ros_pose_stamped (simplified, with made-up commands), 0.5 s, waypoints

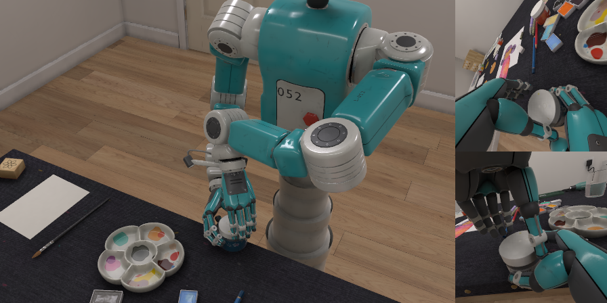R 281 -35 20, 37 83 -42, 92 -39 3, 42, tips 10 5 82, 16 57 83, 4 58 83, -7 28 37, -14 27 34. L 283 -34 54, 0 0 -100, -75 -66 0, 60, tips 9 4 82, 14 -66 83, 3 -67 83, -9 -66 80, -19 -66 69. Camera 805 245 661, -69 -38 -61, -48 88 -1
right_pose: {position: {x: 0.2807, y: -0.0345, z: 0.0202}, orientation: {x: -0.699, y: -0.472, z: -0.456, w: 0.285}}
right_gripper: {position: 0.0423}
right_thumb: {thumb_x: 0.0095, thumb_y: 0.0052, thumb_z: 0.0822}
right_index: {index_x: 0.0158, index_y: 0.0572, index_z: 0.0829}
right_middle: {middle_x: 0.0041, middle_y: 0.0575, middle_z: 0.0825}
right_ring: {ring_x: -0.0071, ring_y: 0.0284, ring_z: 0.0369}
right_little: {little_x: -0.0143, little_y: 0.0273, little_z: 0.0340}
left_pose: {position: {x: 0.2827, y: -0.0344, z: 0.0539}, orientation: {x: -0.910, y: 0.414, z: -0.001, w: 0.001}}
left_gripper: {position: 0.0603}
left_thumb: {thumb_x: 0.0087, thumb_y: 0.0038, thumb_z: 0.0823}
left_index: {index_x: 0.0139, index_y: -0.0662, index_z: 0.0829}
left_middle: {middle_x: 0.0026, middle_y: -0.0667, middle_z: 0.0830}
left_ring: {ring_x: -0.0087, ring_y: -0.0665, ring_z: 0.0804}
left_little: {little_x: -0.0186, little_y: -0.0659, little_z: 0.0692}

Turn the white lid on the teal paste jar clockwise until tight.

right_pose: {position: {x: 0.2807, y: -0.0341, z: 0.0200}, orientation: {x: -0.699, y: -0.473, z: -0.455, w: 0.284}}
right_gripper: {position: 0.0279}
right_thumb: {thumb_x: 0.0120, thumb_y: 0.0426, thumb_z: 0.0692}
right_index: {index_x: 0.0141, index_y: 0.0383, index_z: 0.0800}
right_middle: {middle_x: 0.0032, middle_y: 0.0394, middle_z: 0.0776}
right_ring: {ring_x: -0.0068, ring_y: 0.0282, ring_z: 0.0370}
right_little: {little_x: -0.0137, little_y: 0.0265, little_z: 0.0341}
left_pose: {position: {x: 0.2821, y: -0.0339, z: 0.0528}, orientation: {x: -0.961, y: 0.275, z: -0.004, w: 0.002}}
left_gripper: {position: 0.0615}
left_thumb: {thumb_x: 0.0099, thumb_y: 0.0047, thumb_z: 0.0824}
left_ring: {ring_x: -0.0087, ring_y: -0.0666, ring_z: 0.0803}
left_little: {little_x: -0.0187, little_y: -0.0662, little_z: 0.0694}
